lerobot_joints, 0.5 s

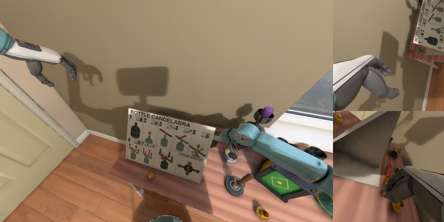R joints 41 54 -51 106 60 -49 -6, 484 -218 25, 0 0 -100, 69 72 0, 0, tips 15 39 123, 21 51 124, 4 52 124. L joints 77 59 -25 100 78 -95 -24, 541 376 383, 23 23 -95, -70 71 0, 50, tips 15 -14 125, 21 -79 125, 4 -80 125. Torso joints 240. Base. Head 0 44. Camera 178 0 577, 72 0 -69, 0 -100 0
{"right_j1.pos": 40.9, "right_j2.pos": 53.8, "right_j3.pos": -51.0, "right_j4.pos": 106.3, "right_j5.pos": 59.8, "right_j6.pos": -49.0, "right_j7.pos": -5.8, "right_grip.pos": 0, "right_thumb_x.pos": 14.7, "right_thumb_y.pos": 39.4, "right_thumb_z.pos": 123.0, "right_index_x.pos": 21.1, "right_index_y.pos": 51.3, "right_index_z.pos": 124.4, "right_middle_x.pos": 4.0, "right_middle_y.pos": 51.6, "right_middle_z.pos": 124.5, "left_j1.pos": 77.4, "left_j2.pos": 59.0, "left_j3.pos": -24.9, "left_j4.pos": 99.7, "left_j5.pos": 77.5, "left_j6.pos": -95.0, "left_j7.pos": -23.6, "left_grip.pos": 52, "left_thumb_x.pos": 15.2, "left_thumb_y.pos": -14.0, "left_thumb_z.pos": 124.7, "left_index_x.pos": 21.1, "left_index_y.pos": -79.2, "left_index_z.pos": 125.1, "left_middle_x.pos": 4.2, "left_middle_y.pos": -79.6, "left_middle_z.pos": 124.8, "t1.pos": 239.9, "forward.pos": 0.0, "left.pos": 0.0, "turn_left.pos": 0.0, "pan.pos": 0.0, "tilt.pos": 43.8}

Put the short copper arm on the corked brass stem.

{"right_j1.pos": 31.1, "right_j2.pos": 56.5, "right_j3.pos": -45.9, "right_j4.pos": 116.9, "right_j5.pos": 39.4, "right_j6.pos": -52.3, "right_j7.pos": 22.3, "right_grip.pos": 0, "right_thumb_x.pos": 16.6, "right_thumb_y.pos": 49.4, "right_thumb_z.pos": 120.0, "right_index_x.pos": 20.1, "right_index_y.pos": 44.4, "right_index_z.pos": 122.5, "right_middle_x.pos": 4.3, "right_middle_y.pos": 48.9, "right_middle_z.pos": 123.1, "left_j1.pos": 77.4, "left_j2.pos": 59.0, "left_j3.pos": -24.9, "left_j4.pos": 99.7, "left_j5.pos": 77.5, "left_j6.pos": -95.0, "left_j7.pos": -23.6, "left_grip.pos": 52, "left_thumb_x.pos": 15.4, "left_thumb_y.pos": -14.0, "left_thumb_z.pos": 124.8, "left_index_x.pos": 21.0, "left_index_y.pos": -79.4, "left_index_z.pos": 125.2, "left_middle_x.pos": 4.2, "left_middle_y.pos": -79.7, "left_middle_z.pos": 124.8, "t1.pos": 239.9, "forward.pos": 0.0, "left.pos": 0.0, "turn_left.pos": 0.0, "pan.pos": 0.0, "tilt.pos": 43.8}
